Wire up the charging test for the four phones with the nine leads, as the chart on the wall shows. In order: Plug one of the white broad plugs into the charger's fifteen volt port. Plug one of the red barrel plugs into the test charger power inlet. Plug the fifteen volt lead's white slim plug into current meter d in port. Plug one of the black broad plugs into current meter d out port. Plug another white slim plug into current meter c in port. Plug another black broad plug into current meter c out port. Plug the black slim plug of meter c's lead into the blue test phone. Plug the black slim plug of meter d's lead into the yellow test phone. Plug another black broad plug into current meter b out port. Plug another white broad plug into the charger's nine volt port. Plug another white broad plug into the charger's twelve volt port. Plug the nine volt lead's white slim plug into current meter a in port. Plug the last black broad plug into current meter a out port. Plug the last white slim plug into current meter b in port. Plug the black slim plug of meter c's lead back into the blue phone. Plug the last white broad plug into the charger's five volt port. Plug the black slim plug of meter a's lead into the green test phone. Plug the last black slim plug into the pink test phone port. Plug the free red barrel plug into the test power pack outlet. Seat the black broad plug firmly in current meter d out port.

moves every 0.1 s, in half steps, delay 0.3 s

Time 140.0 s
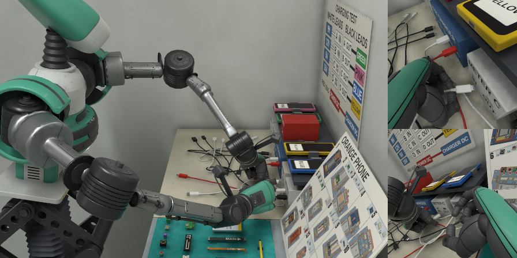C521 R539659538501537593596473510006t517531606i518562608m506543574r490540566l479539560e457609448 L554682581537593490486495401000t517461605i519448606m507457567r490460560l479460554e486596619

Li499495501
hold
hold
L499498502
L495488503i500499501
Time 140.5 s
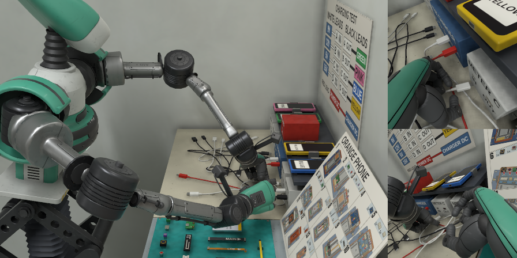C521 R539659538501537593596473510006t517531606i518562608m506543574r490540566l479539560e457609448 L554682581537593490485495401007t518468606i518436607m506457574r490460566l478461559e486596619

L492478503i500500501
L492472503i500502500
L493476502i500503500
L494486500
L497494500500498500500
hold
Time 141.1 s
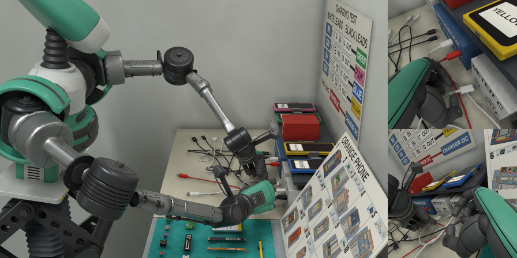C521 R539659538501537593596473510006t517531606i518562608m506543574r490540566l479539560e457609448 L552678582537593490486495401008t518469606i518435608m506457574r490460566l478461559e486594621

hold
L492504506496500502500t500499500i500502499
L484506513493498502500t500499499i501503498r500500499
L488502511494498500500t500499500i500502499r500501500
L496500505t500499499i500502499r500500499
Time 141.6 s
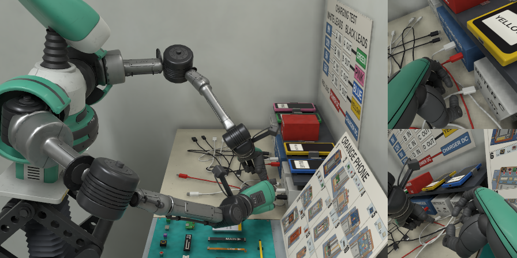C521 R539659538501537593596473510006t517531606i518562608m506543574r490540566l479539560e457609448 L551676582537593490486495401007t518468606i518437608m506457574r490460566l478461559e486593621

Lt500497499i500504499m500500498r500500498l501500498
Lt500500501i500500501m500500501r500499500l501500501
L498502499t500501501m500500501r500500501
L498510499
L497520500
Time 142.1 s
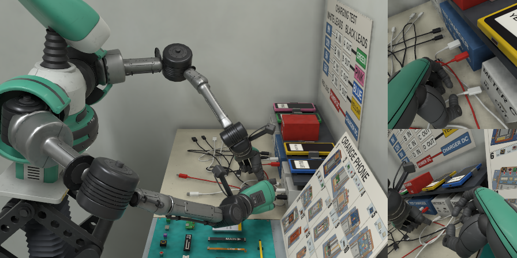C521 R539659538501537593596473510006t517531606i518562608m506543574r490540566l479539560e457609448 L549677584536592487487491401003t518467605i518439607m506457573r490460565l479461559e485592625

L497522500
L500520500
L500514500
L500508500
hold
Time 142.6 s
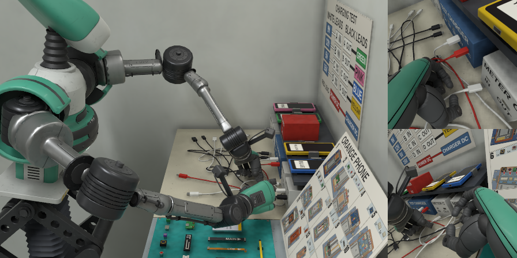C521 R539659538501537593596473510006t517531606i518562608m506543574r490540566l479539560e457609448 L549681584536592487487491401004t518467606i518438608m506457574r490460566l479461560e485594624

hold
Lt500497500i500502501
Lt500495500i500504501
hold
Li500504501
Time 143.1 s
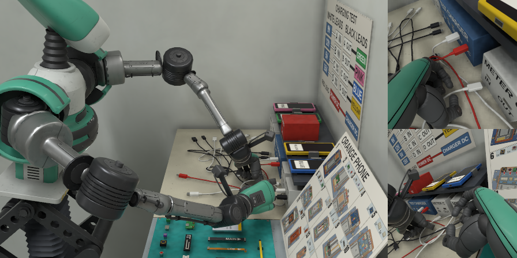C521 R539659538501537593596473510006t517531606i518562608m506543574r490540566l479539560e457609448 L549682584536592488487492401004t518467606i518439607m506457574r490460566l479461560e485595624

Li500504501
Lt500499500i500504501
Lt500498500i500504501
Lt500497500i501504500
L498504499t500496500i501504500
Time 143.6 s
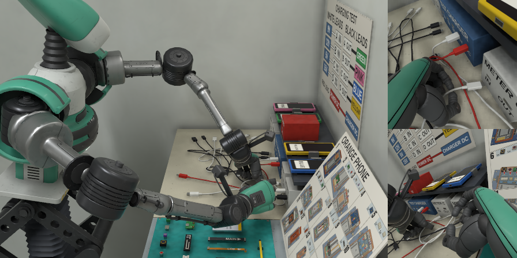C521 R539659538501537593596473510006t517531606i518562608m506543574r490540566l479539560e457609448 L549682584536592488487492401000t518463606i519444607m506457574r490460566l479461560e485595624

Lt500496500i501504500
Lt500498499i500502499l500500499
Lt501494497i501506497m500500497r500500497l500500498
Lt501490494i501509494l500500497
Lm500500497r500500497
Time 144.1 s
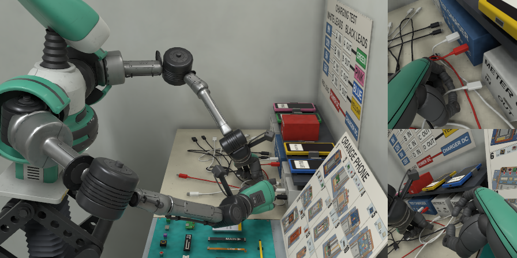C521 R539659538501537593596473510006t517531606i518562608m506543574r490540566l479539560e457609448 L549682584536592487487492401000t518461607i520447608m506457574r490460566l479461560e485595624

Lm500500497r500500497l501500497
Lm500500497r500500497
L490502502m500500497r500500497l501499498
L469498508m500500497r500500497l500500498
L453498512m500500497l500500498
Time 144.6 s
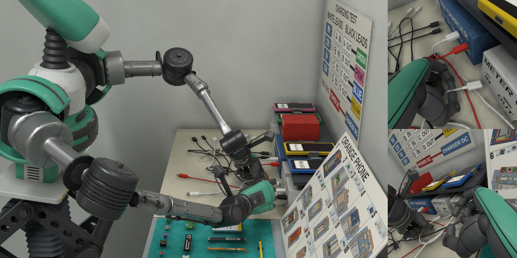C521 R539659538501537593596473510006t517531606i518562608m506543574r490540566l479539560e457609448 L549682583536592487487491401000t518461606i522448607m506456571r490460563l479461557e485595624

L448498511m500500497r500499497l500500498
L457500508t501492496i499507496m500500497l500499498
L478500505t500495498i498505498m501500497r500499498
L494500500t500496498i498504498r500499498l500499499
Lm500499498l500499499
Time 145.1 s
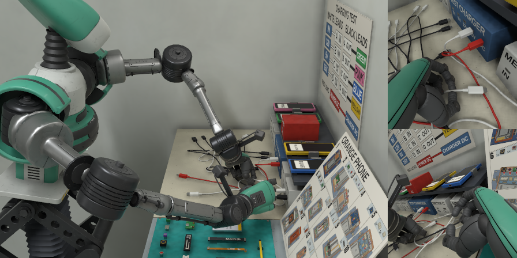C521 R539659538501537593596473510006t517531606i518562608m506543574r490540566l479539560e457609448 L541682585536592487487491401000t518461606i522448607m506456566r490460559l479460553e484594629

Lm500499499r499498499
Li501504498
Lt500498498i500501499m500500502r500500501l500500501
Lt500503500i499494500m500503504r500501504l501502503
Lt500509502i498489501m500501506r500502508l501503506
Lt500510502i498488501m500500505r500501505l501502507
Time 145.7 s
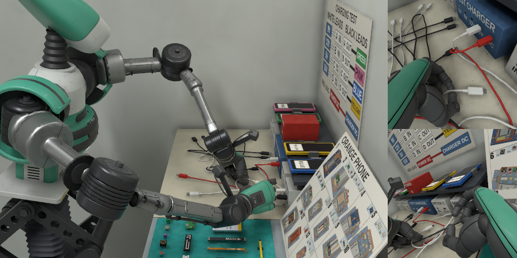C521 R539659538501537593596473510006t517531606i518562608m506543574r490540566l479539560e457609448 L538682586536592487487491401000t517461606i519448607m507455563r490457556l478459551e484593630

Lt500508502i498489501m500500504
Lt500505499i499492501m500500502r500500502
Lt500501499i499493502m499500505
Lr500500502
Lt500499500r500500502
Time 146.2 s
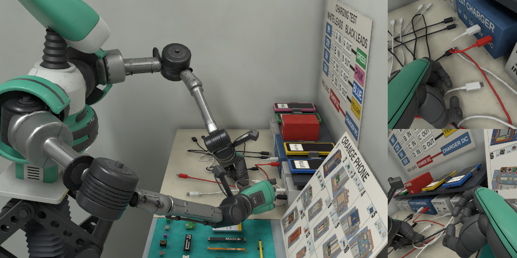C521 R539659538501537593596473510006t517531606i518562608m506543574r490540566l479539560e457609448 L538682586536592487487491401009t517471608i518436606m507457570r490459563l479461559e484593630

Li499497502
L500482503i499498502
L500458503
L500446500i500502500
L497452500i501504499
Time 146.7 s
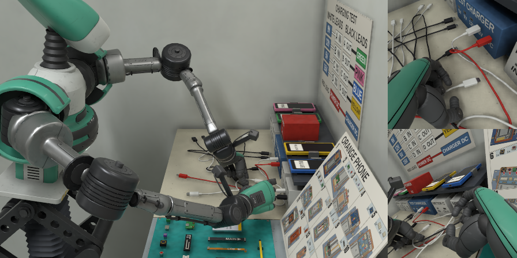C521 R539659538501537593596473510006t517531606i518562608m506543574r490540566l479539560e457609448 L538682586536592487487492401011t517471606i517433608m506457574r490460566l479461559e484593630

L500470500
L500488500
hold
L500500500
L502500501i500502500
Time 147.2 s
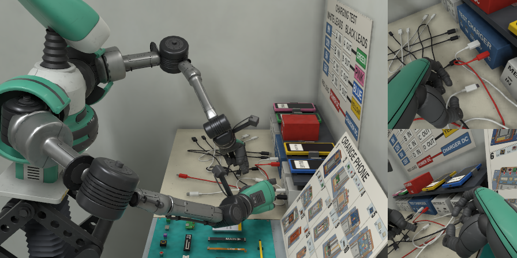C521 R539659538501537593596473510006t517531606i518562608m506543574r490540566l479539560e457609448 L538671586536592487487491401010t517471607i518434608m506457574r490460566l479461559e482588633

L509512508502498507500i500502499
L518528516504496517500t500497498i500504498m500500499r500500499l500500499
L518526513504498514500t500498500i500502500m501500500r500500501l500500501
Lt500498499i500503499m500500499r500500499l500499500e503500490
Lt500501501i500500501m500500501r500500501l500500501
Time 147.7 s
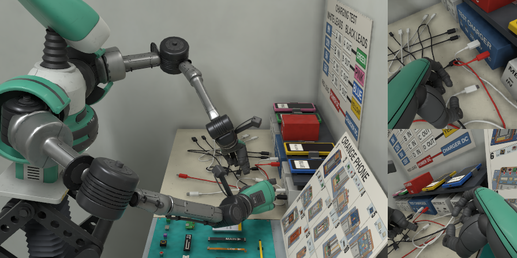C521 R539659538501537593596473510006t517531606i518562608m506543574r490540566l479539560e457609448 L539673587533594489489492401009t517471606i518436608m506457574r490460566l479461559e483588632

L497498500500500500500t500499500i500502500
Lt500500501i500499501
L506508500
L511518499
L508522499
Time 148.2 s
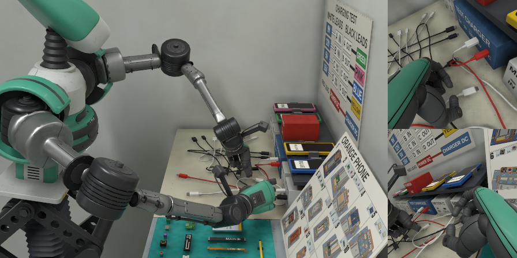C521 R539659538501537593596473510006t517531606i518562608m506543574r490540566l479539560e457609448 L540676588528595490489493401006t517469606i518438608m506457574r490460566l478461560e483590630

L503518500
L500512500
L499510502
hold
hold
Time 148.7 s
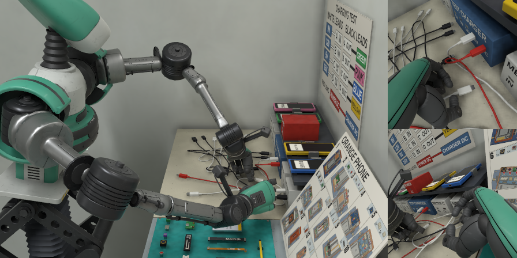C521 R539659538501537593596473510006t517531606i518562608m506543574r490540566l479539560e457609448 L542680588528595490489493401006t517468607i518437608m506457574r490460566l478461560e484592628

hold
Lt500495500i500505500
hold
Li500505500
Li501506500
Li501506500
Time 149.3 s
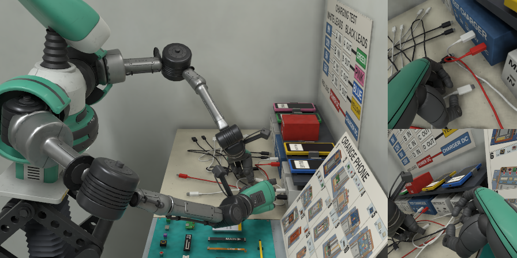C521 R539659538501537593596473510006t517531606i518562608m506543574r490540566l479539560e457609448 L542681588528595490489493401003t517466607i518439608m506457574r490460566l478461560e484593628

Lt500499499i501506499
Lt500498499
Lt500500499
Lt501491495i502510494m500499498r500500498l501499498
Lt502484490i503516489m500500497r500500497
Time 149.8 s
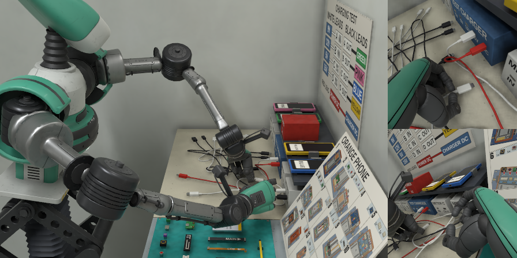C521 R539659538501537593596473510006t517531606i518562608m506543574r490540566l479539560e457609448 L542681588528595490489493401000t517463607i519447608m506457574r490460566l478461560e484593628

Lt503480487i504518486m500500497l501500497
Li504519486m500500497r500500497l501500497
Lt503483490i504516488m500500497r500500497
Lt502487493i503513491m500500497r500500497l500500498
Lt501490495i502510494m500500497r500500497l500500498
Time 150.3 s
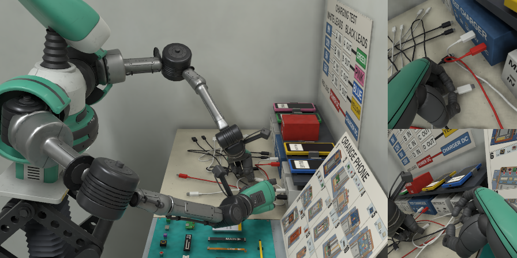C521 R539659538501537593596473510006t517531606i518562608m506543574r490540566l479539560e457609448 L542681588528595490489493401000t517463606i519448608m506457571r490460563l479461557e484593628

Lm500500497l500500498
Lm500500497r500499497l500499498
L500496500
L497490500i502510493m500500497r500499498l500499498
L494482500
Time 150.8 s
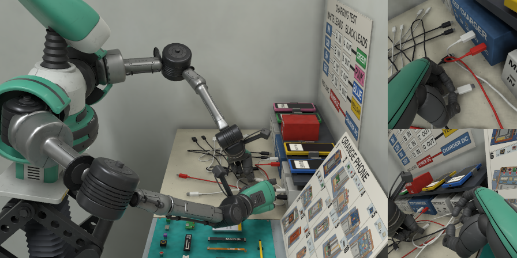C521 R539659538501537593596473510006t517531606i518562608m506543574r490540566l479539560e457609448 L542681588528595490489493401000t517463606i519449608m506457567r490460559l479460554e484593628

L492480501m500499498r500499498
L492484501
Lm500499499r499499499l500499499
L498496499
hold
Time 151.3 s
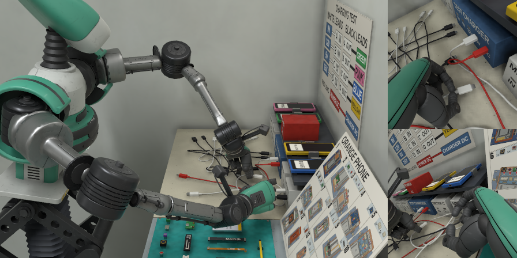C521 R539659538501537593596473510006t517531606i518562608m506543574r490540566l479539560e457609448 L541678588528595490489493401000t517463607i520449608m506456563r490458557l478459552e484591629

hold
L500464500
L501434496500498497500
L508446475498490480500t502488493i502511492r500499500
L515482458499484467500t502486492i502513491
L525518461501488472500t502484490i503515489
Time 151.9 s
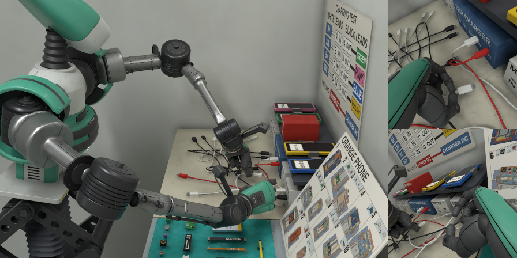C521 R539659538501537593596473510006t517531606i518562608m506543574r490540566l479539560e457609448 L541674588528595490489493401000t517463607i520449608m506455562r490458556l478458551e483589630

L531538479500494484500t501489494i502511493m500499500r500499499
L521532494
Lt502486492i503513491
Lt502485491i503514490
hold
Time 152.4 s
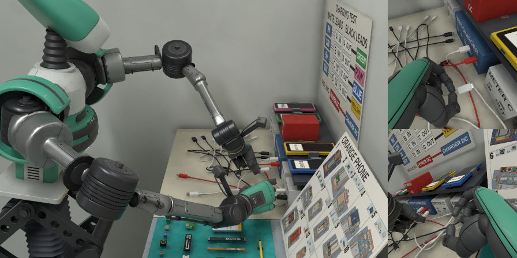C521 R539659538501537593596473510006t517531606i518562608m506543574r490540566l479539560e457609448 L546671581546588493497494400000t517463607i519449608m506455562r490457556l478458551e485590623

hold
L501500498
L507500498500500506500
L514500496500500516500
L522500495500500518500
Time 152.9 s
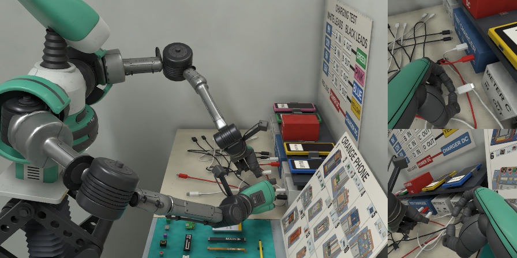C521 R539659538501537593596473510006t517531606i518562608m506543574r490540566l479539560e457609448 L547673581547588493497493400000t517463607i519449608m506454562r490457555l478458551e486591622

L522502495500500516500
L518500497
L514498499500500503500
L508498499
L506500500
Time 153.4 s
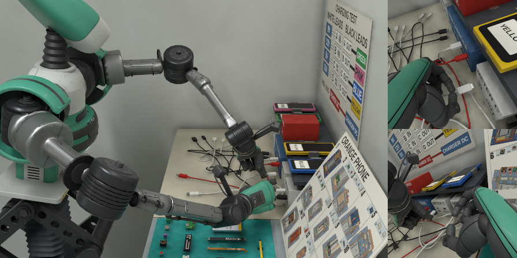C521 R539659538501537593596473510006t517531606i518562608m506543574r490540566l479539560e457609448 L551673580537593493498493400000t517463607i519449608m506454562r490457555l478458551e486593618

L506500500
L507500501
L508498499t503483490i504515489
L508498499t503482488i504517487
L508498499t504480487i505518485
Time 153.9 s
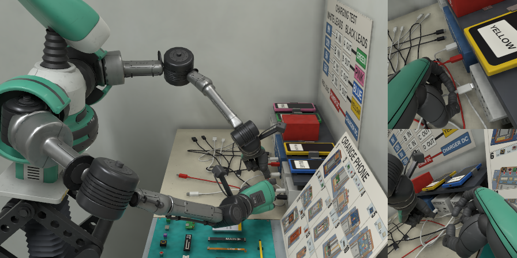C521 R539659538501537593596473510006t517531606i518562608m506543574r490540566l479539560e457609448 L553674580535593493498493400000t517463607i519449608m506454562r490457555l478458551e487594616

L508498499t504479486i505519484
hold
hold
L496496499
L486496501
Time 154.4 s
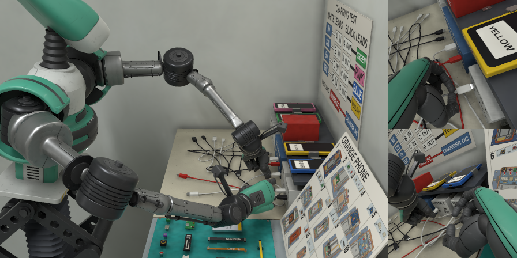C521 R539659538501537593596473510006t517531606i518562608m506543574r490540566l479539560e457609448 L554674580535593493498493400000t516462606i519449608m506454562r490457555l478458551e487594616

L486498501
Lt504481487i504518486
Lt503485491i503514490
L498500499t502489494i502510493m500500499l500499499
Lt502490494
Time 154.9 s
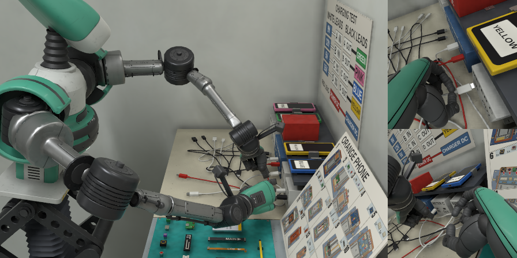C521 R539659538501537593596473510006t517531606i518562608m506543574r490540566l479539560e457609448 L552673580536593493498493400000t516462607i519449608m506454562r490457555l478458551e487593618

Ll501500500
Lm500500501l501501501
R501486498 L499498502496498507500
R504466493498500499500 L497496503494498519500
R510448482496500499500 L496494505491498529500
